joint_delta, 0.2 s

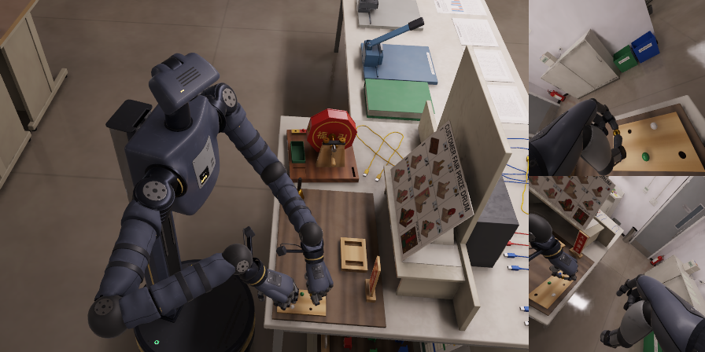R joints 73 82 -67 131 71 -66 37, 449 -293 323, -1 0 -100, 97 25 0, 46, tips 15 5 125, 15 88 125, 6 44 74, -10 40 66, -21 39 59. L joints 35 3 -53 79 32 -62 -4, 515 -106 68, 0 0 -100, -57 82 0, 3, tips 18 -34 106, 18 -58 108, 7 -45 65, -10 -42 58, -22 -41 52. Torso joints 756. Base. Camera 620 -975 1535, -21 66 -73, 95 32 2

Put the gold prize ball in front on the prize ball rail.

R500500500501500499501501t500499500m500500500r500500500l500501499 L490557519614520435519497t501497498i501503498m500500500r500500500l500501500 B500500500
